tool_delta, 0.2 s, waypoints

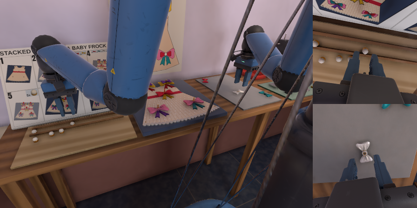R 423 330 785, 0 100 0, 47 0 -88, 37. L -325 328 520, 1 100 0, 93 -1 36, 24. Base. Camera 389, 0 50 87, 100 1 0

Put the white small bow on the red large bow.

R500500517500500501500 L500500500 B500500500
